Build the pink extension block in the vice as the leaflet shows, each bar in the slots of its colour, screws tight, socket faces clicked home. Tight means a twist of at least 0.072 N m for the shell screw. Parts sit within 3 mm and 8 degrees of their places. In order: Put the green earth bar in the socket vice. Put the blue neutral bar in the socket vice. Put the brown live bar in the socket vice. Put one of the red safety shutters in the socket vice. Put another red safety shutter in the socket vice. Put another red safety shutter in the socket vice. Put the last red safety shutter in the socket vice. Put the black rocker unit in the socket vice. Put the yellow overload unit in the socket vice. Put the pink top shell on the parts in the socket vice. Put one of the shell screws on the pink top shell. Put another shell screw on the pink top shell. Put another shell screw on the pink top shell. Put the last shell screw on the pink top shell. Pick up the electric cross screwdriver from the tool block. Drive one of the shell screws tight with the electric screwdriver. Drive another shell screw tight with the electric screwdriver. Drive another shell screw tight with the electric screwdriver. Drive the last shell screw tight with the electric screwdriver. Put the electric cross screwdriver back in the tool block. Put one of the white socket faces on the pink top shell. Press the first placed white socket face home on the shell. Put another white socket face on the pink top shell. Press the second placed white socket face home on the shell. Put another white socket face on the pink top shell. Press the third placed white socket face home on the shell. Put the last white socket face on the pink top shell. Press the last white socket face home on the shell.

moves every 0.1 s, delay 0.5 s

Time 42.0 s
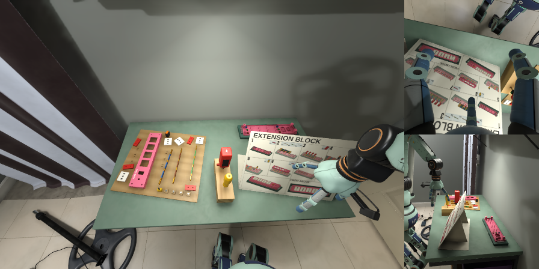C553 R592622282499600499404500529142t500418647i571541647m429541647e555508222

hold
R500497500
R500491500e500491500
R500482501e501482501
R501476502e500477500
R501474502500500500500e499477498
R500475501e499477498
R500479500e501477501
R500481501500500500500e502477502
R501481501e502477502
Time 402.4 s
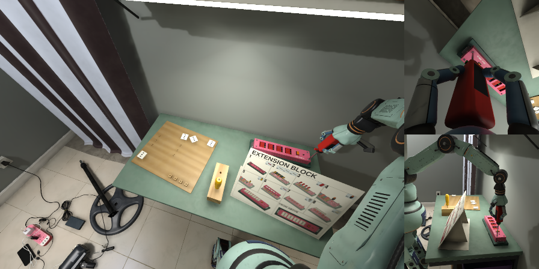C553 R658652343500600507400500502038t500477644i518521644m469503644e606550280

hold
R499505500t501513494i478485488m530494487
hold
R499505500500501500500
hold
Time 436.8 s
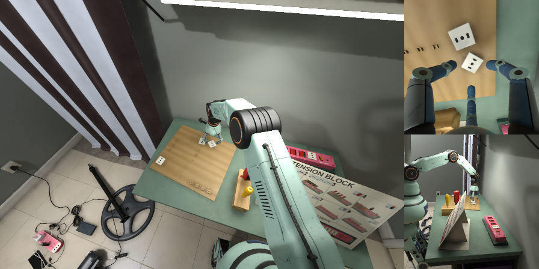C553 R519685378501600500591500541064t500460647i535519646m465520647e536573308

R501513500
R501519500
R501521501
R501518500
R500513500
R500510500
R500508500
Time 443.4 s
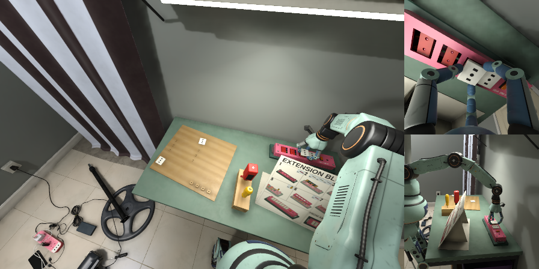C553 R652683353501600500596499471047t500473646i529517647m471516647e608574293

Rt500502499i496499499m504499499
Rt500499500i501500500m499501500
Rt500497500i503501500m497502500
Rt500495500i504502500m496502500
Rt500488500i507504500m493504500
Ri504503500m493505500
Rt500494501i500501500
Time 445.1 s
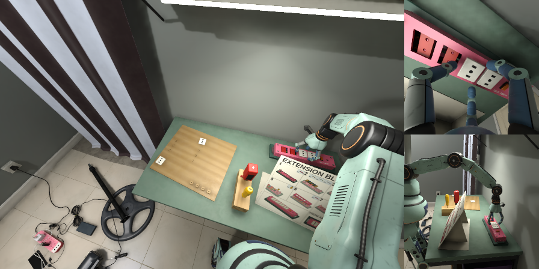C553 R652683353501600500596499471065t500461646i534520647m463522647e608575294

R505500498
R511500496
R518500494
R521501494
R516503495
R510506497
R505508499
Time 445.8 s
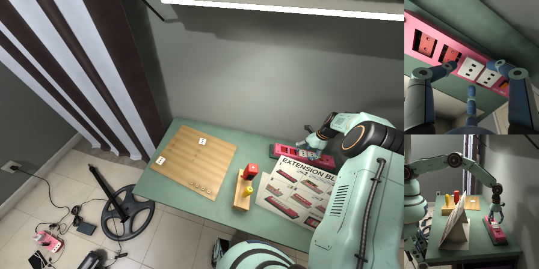C553 R653682353501600499596499471063t500461646i534520647m466520647e608574293

R501509500
R500512500
R500513500t500500501
R501513500
R501511500
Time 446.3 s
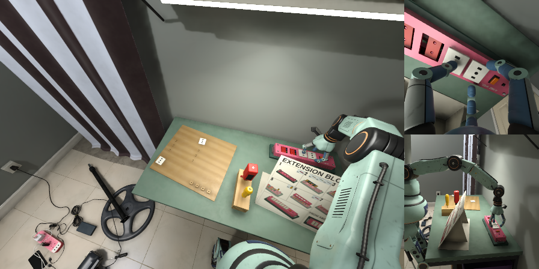C553 R661684350501600499596499471063t500461646i534520647m466520647e612579292

R501505500t500499502
R501498500
R500494500t500500502
R500491500
R500492500t500501500
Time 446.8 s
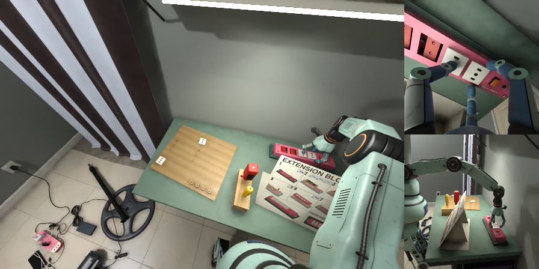C553 R661684351499600501596501471063t500461645i534520647m466520647e613581292

Rt500500499
hold
hold
R492501501
R482501504
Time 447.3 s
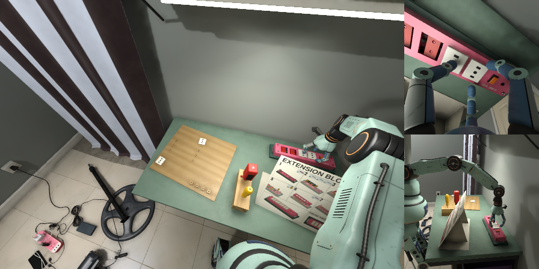C553 R661682350500600500596500471063t500460648i534520647m466520647e612578291

R467500507
R454499510
R443499512500499500500
R439500512
R437500513
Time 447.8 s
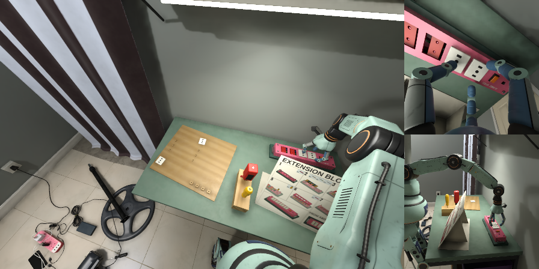C553 R659682351501600499596499471063t500461647i534520647m466520647e611577292

R437500513
R438500513
R437501513
R437500513501499501500
R438500513t500499500i501500500
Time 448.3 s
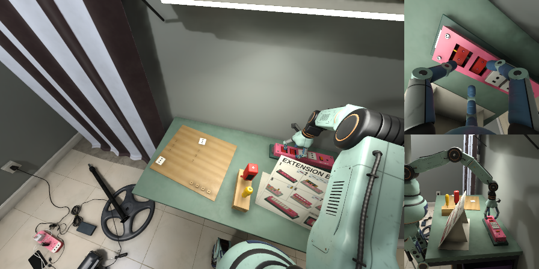C553 R631681356501600500596498472063t500461647i534520647m466520647e599566296

R437500513
R436501513
R437501513500500501500
R437501513
R438501513
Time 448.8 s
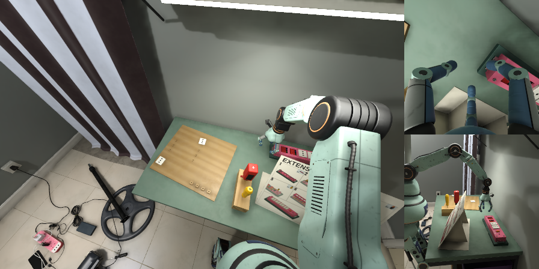C553 R597681363501600500596499472063t500460647i534520647m466520647e581560301

R438501513500499501500
R437501513
R439501513
R437501513
R439501512
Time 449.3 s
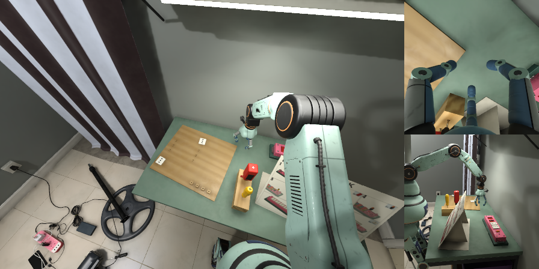C553 R563682370501600500596499472064t500460647i535520647m466520647e562561305

R442501511
R446501511
R456501509501499501500
R465503507
R480506504
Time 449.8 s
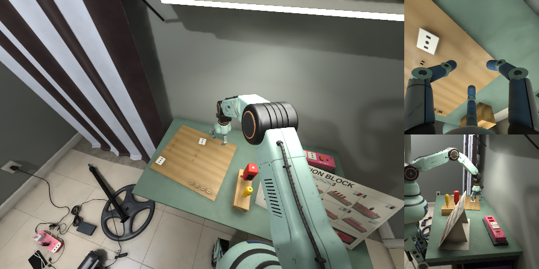C553 R529682378501600500596499473064t500460647i535520647m466520647e544569307

R492508502
R498505501
hold
R500500500
hold
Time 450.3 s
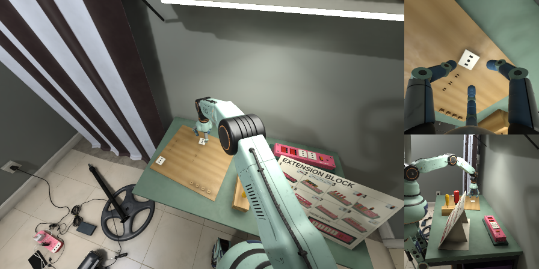C553 R505683382501600500597500474064t500460647i535520647m466520647e530581308

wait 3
R500506500
R500513500
R500519500
R500521500
R500519500
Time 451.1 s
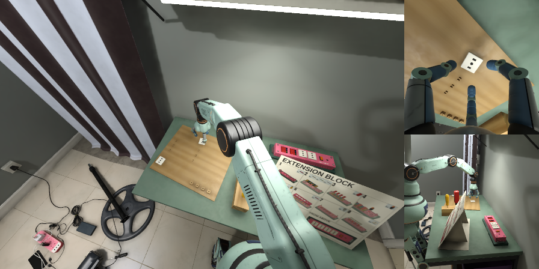C553 R504685383500600501597500474064t500460647i535520647m466520647e529584308

R500514500
R500510500
R500508500
hold
hold
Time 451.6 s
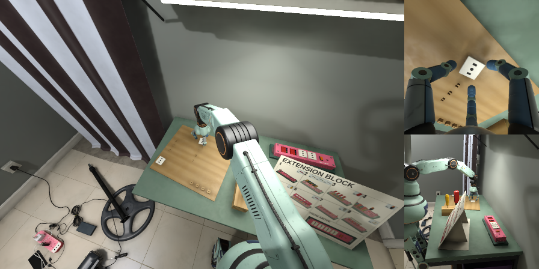C553 R504693382500600500597500474064t500460647i535520647m466520647e528589309

Rt500505500i495497500m505497500
hold
R500500500499500500500t500505500i495497500
Rt500505500i495497500m505497500
Rt500505500i499500500m501500500
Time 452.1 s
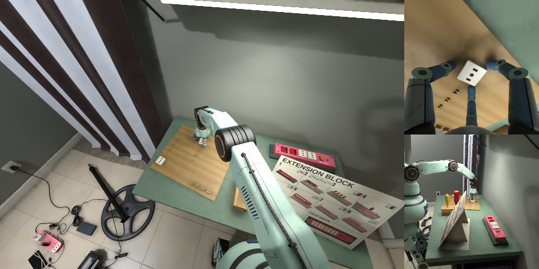C553 R504698383500600500597500474064t500460647i535520647m466520647e528594309

Rt500505500i499500499
Rt500505500
Rt500505500
Rt500505500
Rt500502499i496498499m504498499
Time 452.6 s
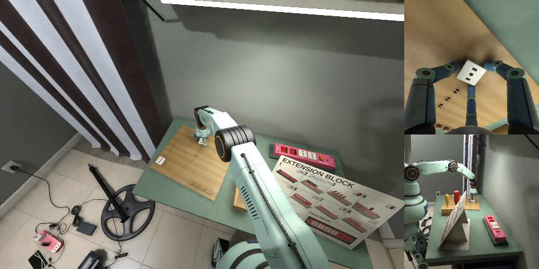C553 R504697383500600500597500474053t500466647i531517647m469517647e528594310

Rt500504498i492495498m509495497
Rt500506497i487493496m513492495
Rt500507497m513493496
hold
hold
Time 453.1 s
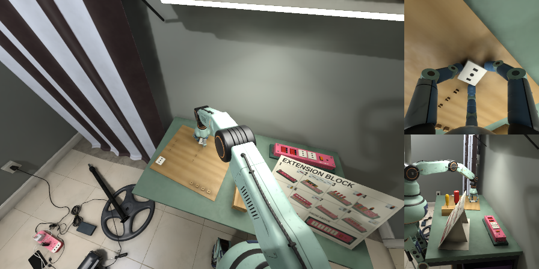C553 R504698383500600500597500474050t500473647i531518647m469518647e528594310

R500493500
R501483499
R506470498
R516464497
R534470494500501500500
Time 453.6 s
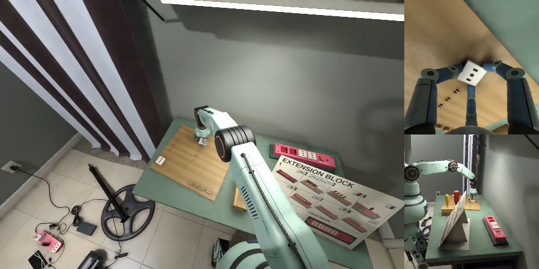C553 R504698382500600500597500474046t500473646i530516646m470516646e528594310

R552482491
R561490489
R562493488
R561494488i487496496m513496496
R562495488
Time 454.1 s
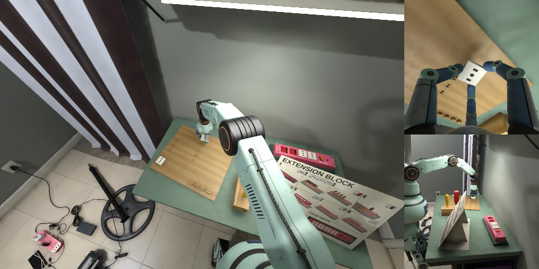C553 R509685382500600500597500474046t500473646i530516646m470516646e530583309

R563495488499501500500
R563496488
R564496489500501499500
R564497488
R563497488
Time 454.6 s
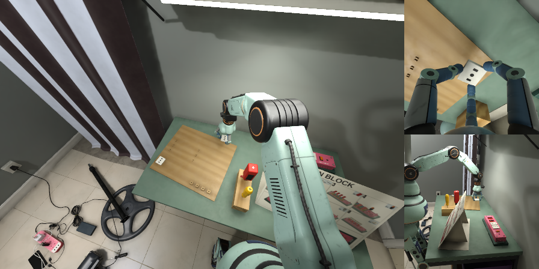C553 R541680375500600500596500473046t500474646i530516646m471516646e547565307

R562498489
R562499488499501500500
R562499488
R563499489500501499500
R561500488
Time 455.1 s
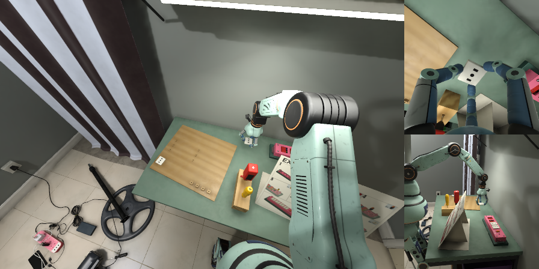C553 R576678369499600500596501472046t500474646i530516646m471517646e566559303

R561500489
R558500489
R550500490
R541501492
R529507495500501499500
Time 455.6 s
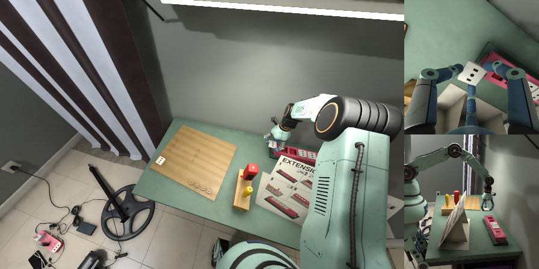C553 R610677363499600500596501471046t500474646i530516646m471517646e584560300

R516514498
R506515499
R501512500
hold
R500502500
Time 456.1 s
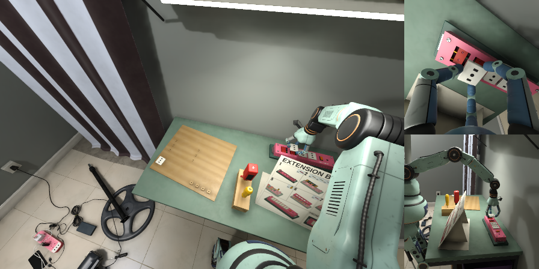C553 R637678358499600500595501470046t500474645i530516646m471517646e599566296

hold
hold
hold
hold
Rt500505499i486497496
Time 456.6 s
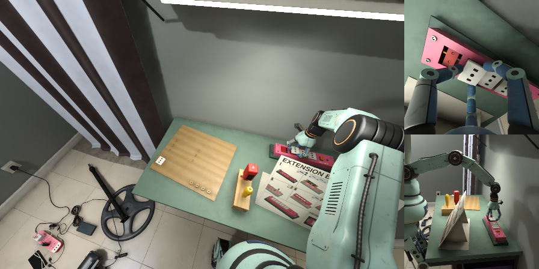C553 R640683357500600500595500470046t500474645i530516646m471517646e602571296

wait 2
R499503500
R499506500500500499500
R500507500
R500505500500500499500
hold
Rt500504499i490497498m510498498
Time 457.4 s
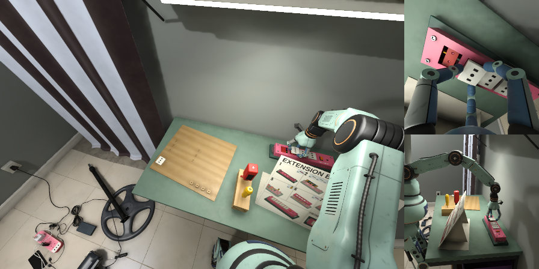C553 R640684357500600500595500470047t500474646i529517646m470517646e602571296

R501501500t500501499i497499499m504499499
Rt500499500i501501500m499501500
Rt500497500i503502500m497502500
Rt500495500i504503500m496503500
Rt500487500i507504500m493505500
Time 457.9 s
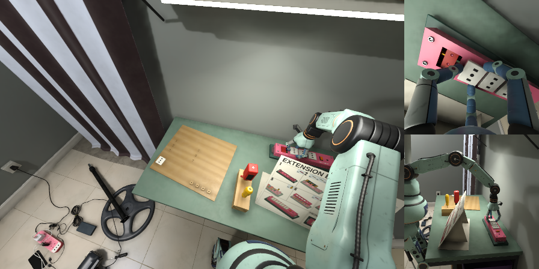C553 R640686357501600500595499470047t500474646i529517646m470516646e601573297

Rt500486500i504502500m493505500
Rt500492500i501500500m493506500
Rt500499500i498499500
R500497500m496503501
R500493500m498502501
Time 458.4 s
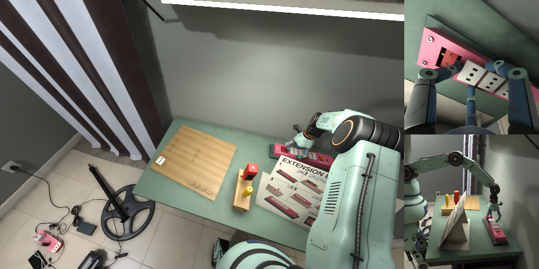C553 R640686357501600500595499470054t500470646i533519646m467518646e601573297

R500491500m504498500
R499492500m506496500
R500495500m506496500
hold
hold
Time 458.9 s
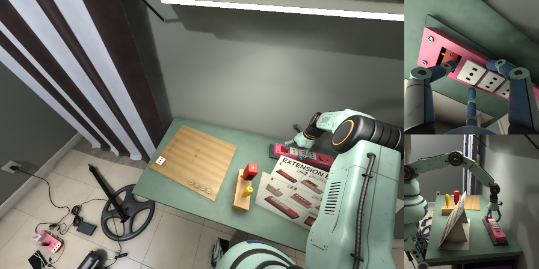C553 R640685357501600500595499470068t500460646i534520646m460524646e601572297

hold
hold
R505500498
R511500496
R518500494
R522500493
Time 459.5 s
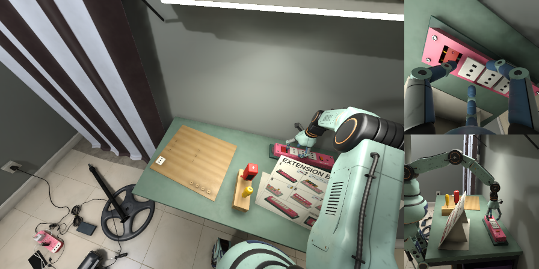C553 R640682357501600500595499470063t500460646i534519646m466520647e601570296

R517503494
R510506496
R505507499
R502509500
R501511500
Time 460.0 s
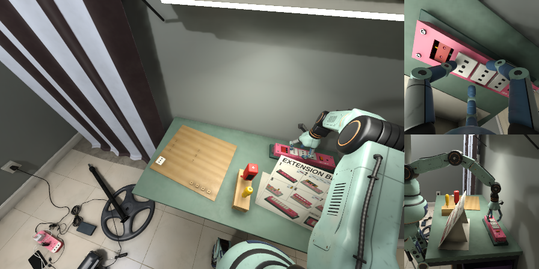C553 R646682355501600500595499470063t500460646i534519646m466520647e603571295

R500513500t500501501
Rt500501502
R501511500
R501505500
R501498500
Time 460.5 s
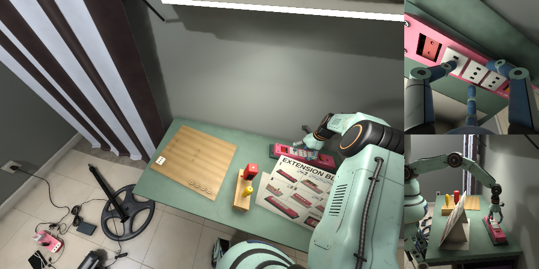C553 R650684354501600501595500470063t500460645i534519646m466520647e607574295

R500494500
R500491500
R500492500
Rt500500499
hold
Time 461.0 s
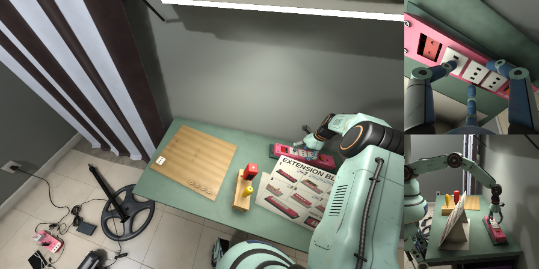C553 R649684354499600501595501470063t500460647i534519646m466520647e607575294

hold
R493500500500497500500
R484500500500493500500
R470500499500488500500
R457500499499483500500
R446500499499478500500
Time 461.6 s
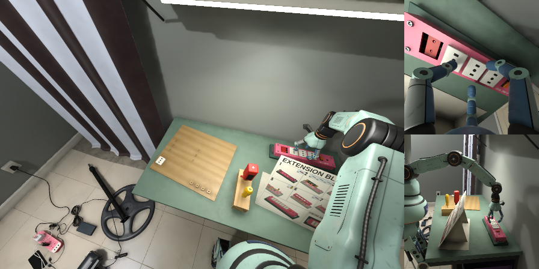C553 R650681354501600500595499470062t500461647i534519646m466520647e606572294

R440500498500476500500
R437500498500475501500
R436500498499474501500
R437501498499474500500
R439500498499475500500
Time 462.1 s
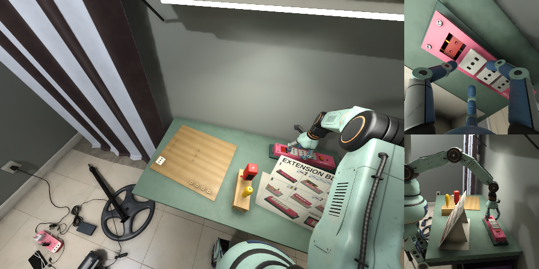C553 R637681354501600500599499487062t500461646i534520646m466520647e600566295

R437500498499475501500
R437500498499475501500
R438500498500475501500
R437500498500474501500
R437501498499474501500
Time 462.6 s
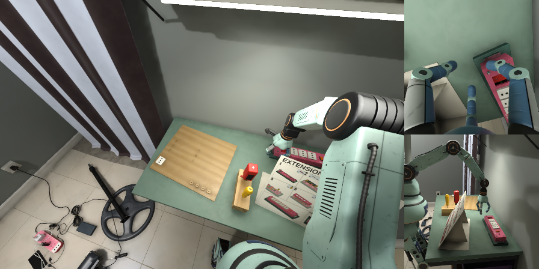C553 R604681353502600500594498533062t500461646i534520646m466520647e583554297

R438501499499475501500
R438500498500475501500
R438500498500475501500t500499500i501501500m499500500
R437500498500475501500
R437501499500475500500
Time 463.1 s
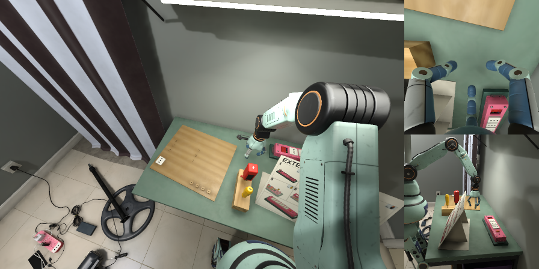C553 R570681351501600500568499573062t500461646i534520646m466520647e564549298

R438501498500475500500
R437501498499474501500
R438500498499474501500
R438500498500475501500
R437501498500475501500
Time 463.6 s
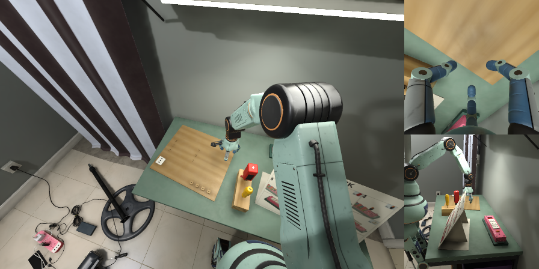C553 R536681350501600500526500596063t500460646i534520646m466520647e545550298

R438501498500475501500
R438501498500475501500
R437501498500475501500
R439501498500475500500
R440500498500475500500
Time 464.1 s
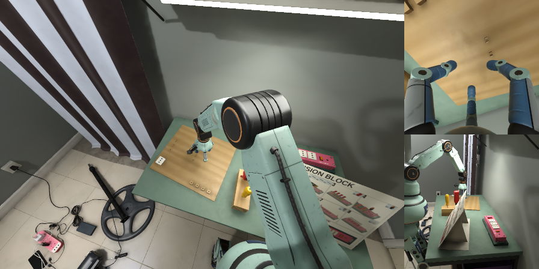C553 R502682349501600500478500598064t500460646i535520646m465520647e526554296

R444500498500477501500
R452501498500481501500
R461502499501484501500
R470503499501488501500
R482506500500493501500
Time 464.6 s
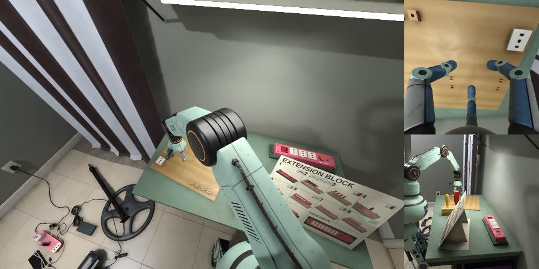C553 R468682348501600499436501577064t500460646i535520646m465520647e509566293

R492508500500497501500
hold
hold
R500500501500500500500
hold
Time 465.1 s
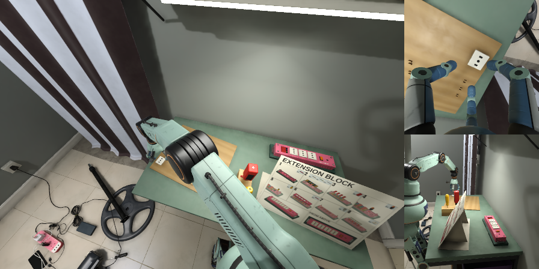C553 R444683347500600500414500550064t500460646i535520646m465520647e496581290

hold
hold
hold
R499506499
R498513499
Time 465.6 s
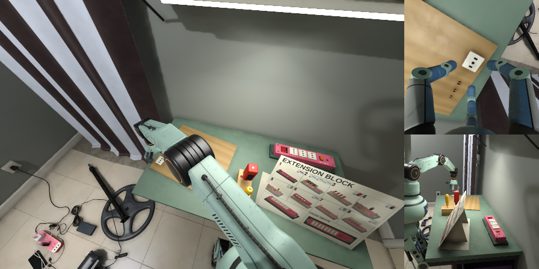C553 R442685347500600500412500548064t500460646i535520646m465520647e495584290

R498519500501500500500
R499523500
R499519500
R500514500
R500511500
R500509500
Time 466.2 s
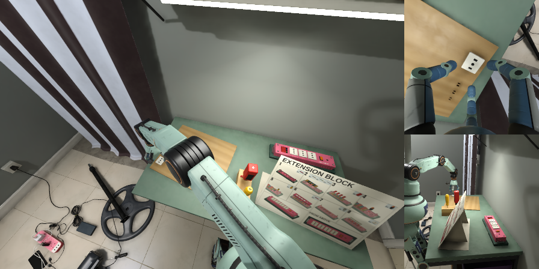C553 R441687347500600500412500548064t500460646i535520646m465520647e495587290

hold
hold
Rt500505500i496497500m504498500
hold
Rm504498500
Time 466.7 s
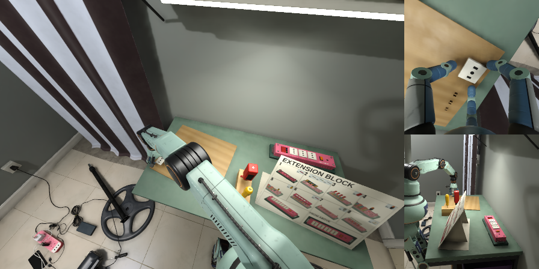C553 R441697347500600500412500548064t500460646i535520646m465520647e494594291

Rt500505500i496498500m504498500
Ri496498500m504498500
Rt500504500i500501500m501500500
Rt500504500m500501500
Rt500504500m500501500
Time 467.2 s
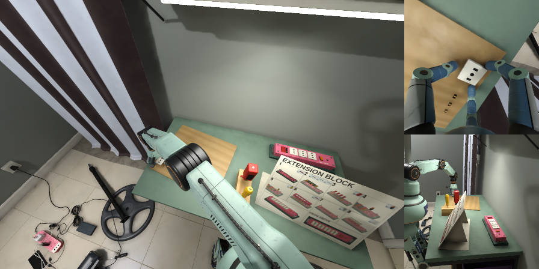C553 R441698347500600500412499548058t500463646i532519646m467519647e494595291

Rt500504500
Rt500504500
Rt500499500m501499500
Rt500502499i495496499m506496498
Rt500506498i491494498m510494497
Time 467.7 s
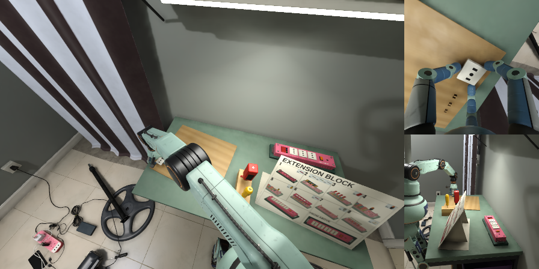C553 R441698347500600500412499548052t500469646i532518647m469518647e494595291

Rt500509497i488493496m512493496
hold
hold
R500493500i489495497
R501484500
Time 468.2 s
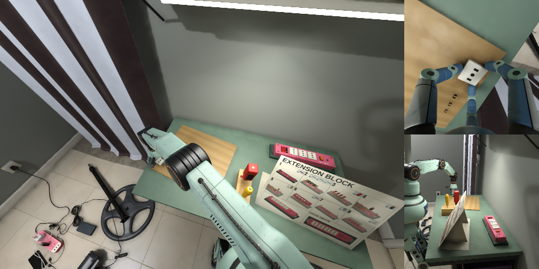C553 R441698347500600500412499548050t500472646i532518647m469518647e494595291

R506471500500503500500m511495497
R514465501500507500500
R532470503499514500500
R549482504499521500500
R558491504499526500500
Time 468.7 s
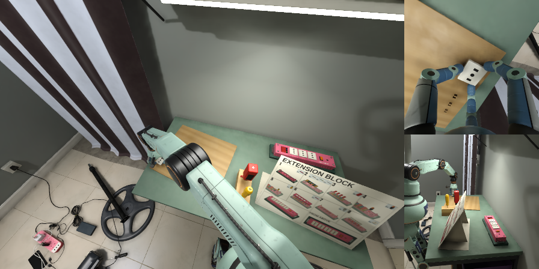C553 R441697347500600500412500548047t500474646i530517646m471516646e494594291

R562494504499528499500
R563495504499528499500
R563496505500528499500
R564496505500529500500
R563496505499528500500
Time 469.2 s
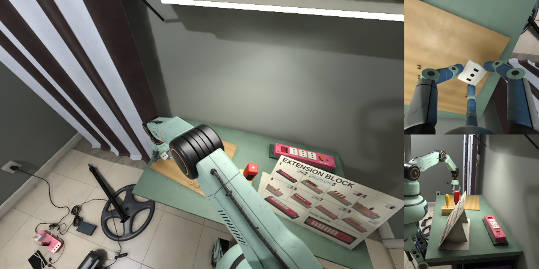C553 R454683348499600500423499564047t500474646i530517646m471516646e502573292

R562496504499528499500
R562496504499528499500
R562497504500528499500
R562497505500528499500
R561498505499527499500
